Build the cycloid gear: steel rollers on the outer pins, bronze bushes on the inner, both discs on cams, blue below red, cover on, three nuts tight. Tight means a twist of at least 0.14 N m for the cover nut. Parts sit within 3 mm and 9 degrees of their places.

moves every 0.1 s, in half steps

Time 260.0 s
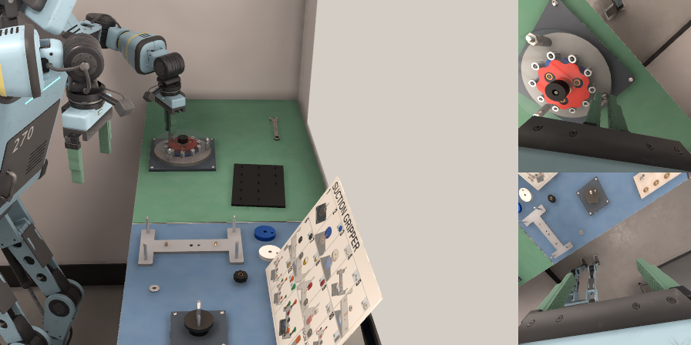C530 R429664542501600500477500403110e354617527 L442747745500600500451499587012e381683791

L501500498498614499500
L501500498498614499500e499494502
L501500498500606500500
L500500500500566500500
L500500500500522500500
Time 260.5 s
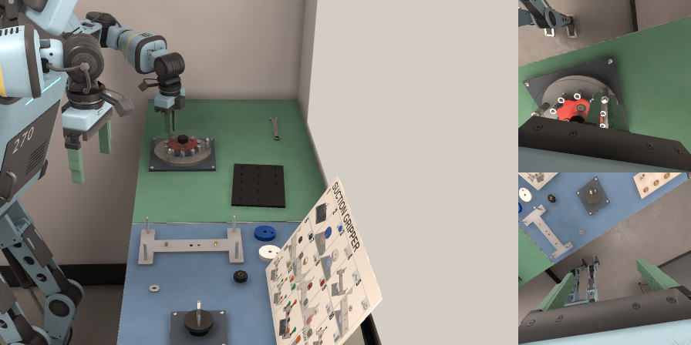C530 R429664542501600500477500403110e354617527 L442747745500600500541500591012e381683791

hold
L500500500500500500500
hold
L500500500500500500514
L500500500500500500508
hold
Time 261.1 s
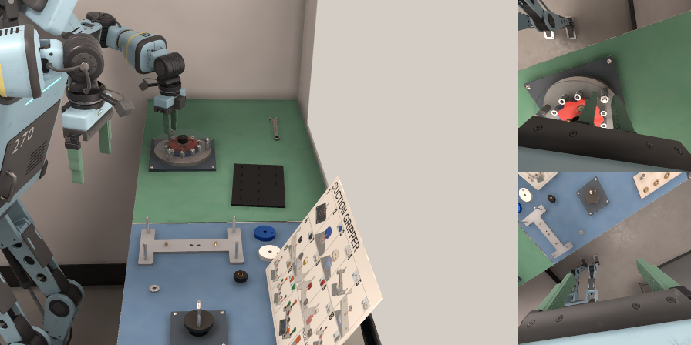C530 R429664542501600500477500403110e354617527 L442747745500600500542500591025e381683791

hold
L500500500500492500500
L500500500500452500500
L500500500500408500500
L500500500500390500500
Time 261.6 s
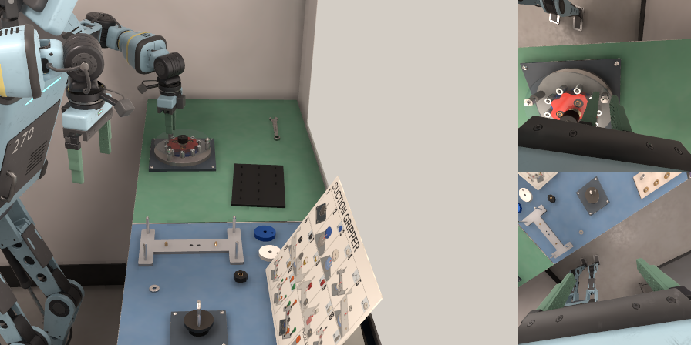C530 R429664542501600500477500403110e354617527 L442747745500600500507500600020e381683791

L500500500500386500500
L500500500500384500500e499496502
L500500500500386500500
L500500500500386500500
L500500500500386500500
